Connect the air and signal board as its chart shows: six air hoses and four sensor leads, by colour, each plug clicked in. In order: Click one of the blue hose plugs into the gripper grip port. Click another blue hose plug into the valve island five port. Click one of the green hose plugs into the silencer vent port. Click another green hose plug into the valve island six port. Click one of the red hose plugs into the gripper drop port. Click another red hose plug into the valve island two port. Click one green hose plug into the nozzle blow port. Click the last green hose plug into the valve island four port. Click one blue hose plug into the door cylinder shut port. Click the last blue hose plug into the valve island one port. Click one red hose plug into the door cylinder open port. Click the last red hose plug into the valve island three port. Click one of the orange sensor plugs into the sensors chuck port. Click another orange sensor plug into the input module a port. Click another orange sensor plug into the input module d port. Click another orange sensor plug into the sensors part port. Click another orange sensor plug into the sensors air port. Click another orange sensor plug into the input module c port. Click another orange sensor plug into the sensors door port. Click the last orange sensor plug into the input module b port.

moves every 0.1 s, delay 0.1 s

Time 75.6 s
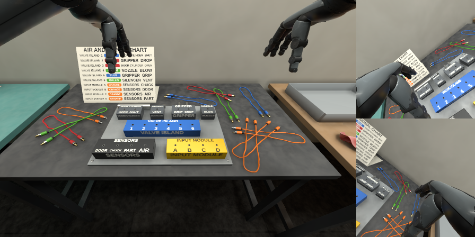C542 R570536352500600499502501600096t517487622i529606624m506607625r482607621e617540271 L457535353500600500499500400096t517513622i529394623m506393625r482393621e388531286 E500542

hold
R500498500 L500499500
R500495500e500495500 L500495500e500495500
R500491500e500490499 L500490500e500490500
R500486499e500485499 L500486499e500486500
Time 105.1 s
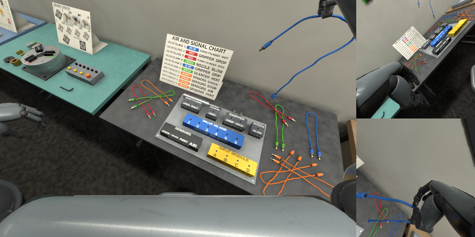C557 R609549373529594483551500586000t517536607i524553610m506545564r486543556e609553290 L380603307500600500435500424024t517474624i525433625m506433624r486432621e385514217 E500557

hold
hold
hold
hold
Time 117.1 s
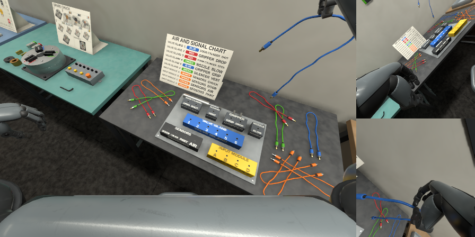C557 R609549373529594483551500586000t517536607i524553610m506545564r486543556e609553290 L380603307500600500435500424024t517474624i525433625m506433624r486432621e385514217 E500557

hold
hold
hold
hold
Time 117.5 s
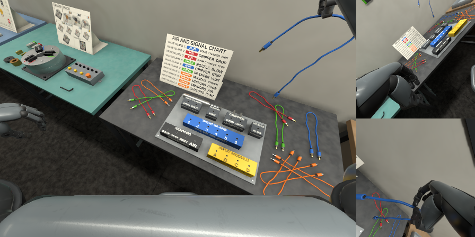C557 R609549373529594483551500586000t517536607i524553610m506545564r486543556e609553290 L380603307500600500435500424024t517474624i525433625m506433624r486432621e385514217 E500557

hold
hold
hold
hold
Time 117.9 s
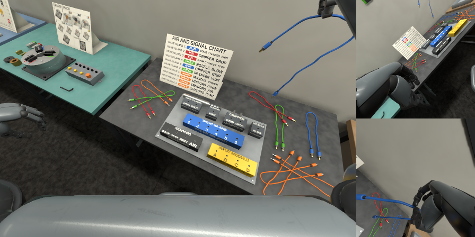C557 R609549373529594483551500586000t517536607i524553610m506545564r486543556e609553290 L380603307500600500435500424024t517474624i525433625m506433624r486432621e385514217 E500557

hold
hold
hold
hold
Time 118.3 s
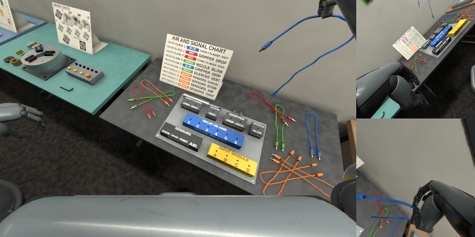C557 R609549373529594483551500586000t517536607i524553610m506545564r486543556e609553290 L380603307500600500435500424024t517474624i525433625m506433624r486432621e385514217 E500557

hold
hold
hold
hold
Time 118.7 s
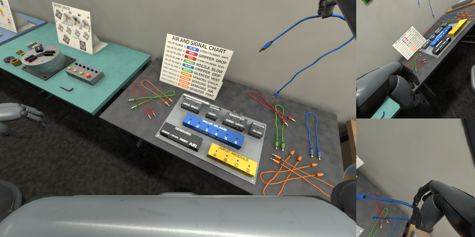C557 R609549373529594483551500586000t517536607i524553610m506545564r486543556e609553290 L380603307500600500435500424024t517474624i525433625m506433624r486432621e385514217 E500557

hold
hold
hold
hold
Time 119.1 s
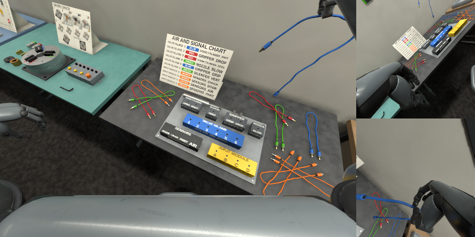C557 R609549373529594483551500586000t517536607i524553610m506545564r486543556e609553290 L380603307500600500435500424024t517474624i525433625m506433624r486432621e385514217 E500557

hold
hold
hold
hold
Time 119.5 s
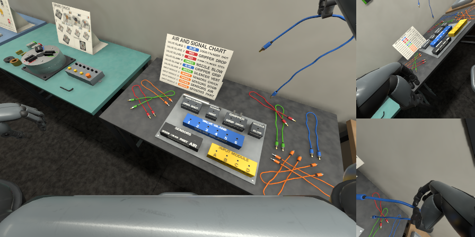C557 R609549373529594483551500586000t517536607i524553610m506545564r486543556e609553290 L380603307500600500435500424024t517474624i525433625m506433624r486432621e385514217 E500557

hold
hold
hold
hold
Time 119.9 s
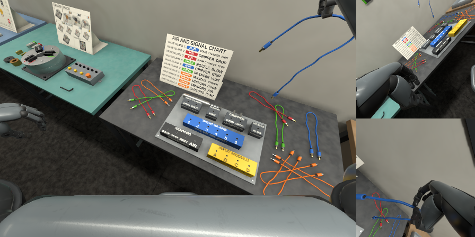C557 R609549373529594483551500586000t517536607i524553610m506545564r486543556e609553290 L380603307500600500435500424024t517474624i525433625m506433624r486432621e385514217 E500557

hold
hold
hold
hold
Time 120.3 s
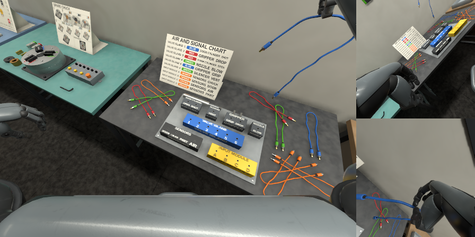C557 R609549373529594483551500586000t517536607i524553610m506545564r486543556e609553290 L380603307500600500435500424024t517474624i525433625m506433624r486432621e385514217 E500557

hold
hold
hold
hold
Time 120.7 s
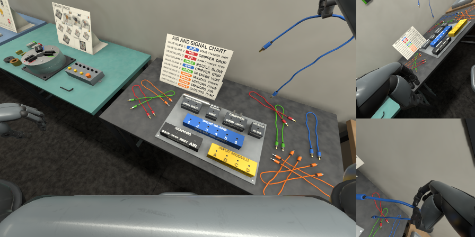C557 R609549373529594483551500586000t517536607i524553610m506545564r486543556e609553290 L380603307500600500435500424024t517474624i525433625m506433624r486432621e385514217 E500557

hold
R498500499e502496498
R491501496e504493496
R483501492500499500500e505493494
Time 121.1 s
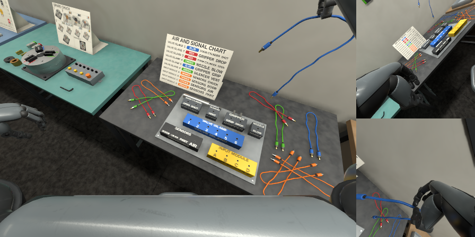C557 R608550373529594483551500586000t517536607i524553610m506545564r486543556e609552290 L380603307500600500435500424024t517474624i525433625m506433624r486432621e385514217 E500557

R479502490e505493493
R478502490e504492494
R479502490500499500500e504492495
R478502490e504491495
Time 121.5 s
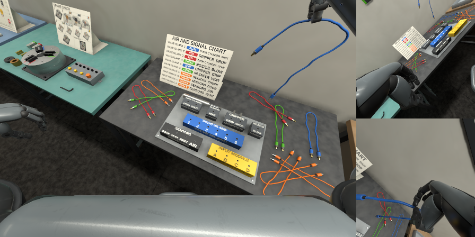C557 R599551369530594483550499586000t517536607i524553610m506545564r486543556e611549287 L380603307500600500435500424024t517474624i525433625m506433624r486432621e385514217 E500557

R470503486500499501500e503486495
R461504482500499501500e502480495
R458504480500499500500e500477497
R457504480500498500500e497478500
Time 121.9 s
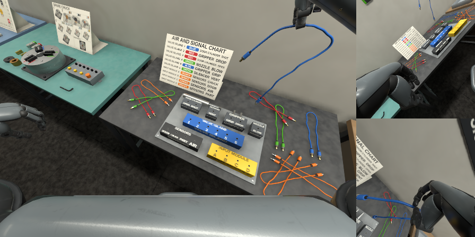C557 R585552363530594484549499587000t517536607i524553610m506545564r486543556e612542285 L380602307500600500435500424024t517474624i525433625m506433624r486432621e385514217 E500557

R457505481e495480503
R458505481499499501500e493483506
R458505481499498501500e490479507
R458505481e488477508
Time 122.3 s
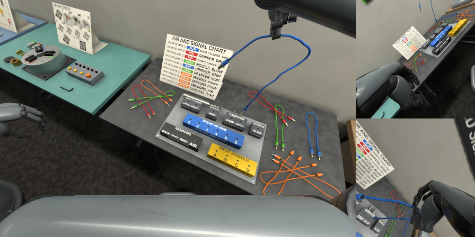C557 R566554354531594485547499588000t517536607i524553610m506545564r486543556e611534286 L380603307500600500435500424024t517474624i525433625m506433624r486432621e385514217 E500557

R457504480500499501500e486477509
R457504480500498501500e482478511
R457505481e480479512
R457505481499498501500e477480514
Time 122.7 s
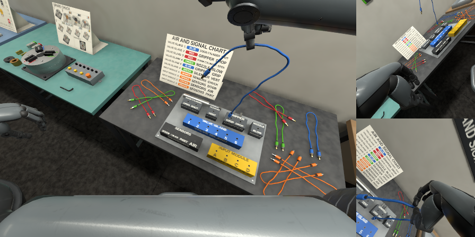C557 R547557346531594486545499590000t517536607i524553610m506545564r486543556e604524290 L380603307500600500435500424024t517474624i525433625m506433624r486432621e385514217 E500557

R458504481e474478513
R458505480500498500500e470472510
R458505480e467468506
R457504480500499501500e464466502 L502501502500501500500
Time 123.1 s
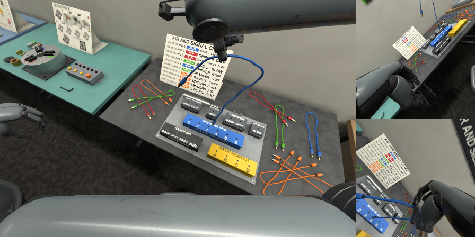C557 R528559337532594486542499591000t517536607i524553610m506545564r486543556e593514296 L380603307500600500435500424024t517474624i525433625m506433624r486432621e385514217 E500557

R458504481500498501500e461466499 L516504513502507502500
R459504481e458466495 L530506526505512504500
R459505482499498501500e455466490 L537507535506515504500
R460505482e456475492 L537506538506516504500
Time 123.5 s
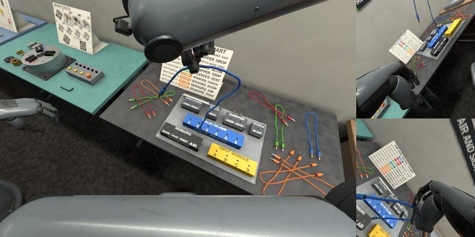C557 R510561329532594487541499591000t517536607i524553610m506545564r486543556e575498296 L389605315496600504426500433024t517474624i525433625m506433624r486432621e383515221 E500557

R463507483500499500500e462488499 L536506538507516504500
R467509484500498500500e467497503 L535507537507515504500
R472512486 L537508534507515503500
R477515488 L541510529507515502500
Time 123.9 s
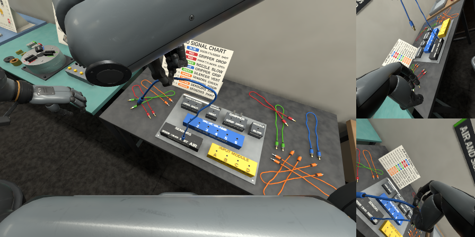C557 R494565322532594487538499592000t517536607i524553610m506545564r486543556e558492295 L404608332493599515412501452024t517474624i525433625m506433624r486432621e377520236 E500557

R480516490500499501500 L544513521508515502500
R481515491 L546515515508515502500
R485513494 L547516512508515501500
R490513498 L548518510508516501500
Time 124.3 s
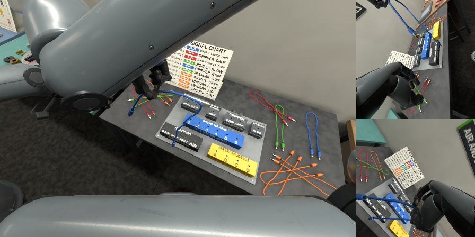C557 R485572318532594488538499593000t517536607i524553610m506545564r486543556e547494297 L424614341495596527403502474024t517474624i525433625m506433624r486432621e373527250 E500557

R496513503 L548518510508516501500
R502514507 L549518510508515500500
R505514509 L549519509508515499500
R506512510 L548519506507515499500
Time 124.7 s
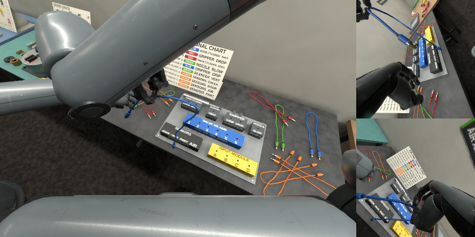C557 R484578320532594487538500593000t517536607i524553610m506545564r486543556e544496299 L445622346502592538400503498024t517474624i525433625m506433624r486432621e374537264 E500557

R507509512 L547519502507515499500e510521532
R507506514 L547520500508515498500
R508504516 L547521500508515498500
R508502515 L546521498507515498500
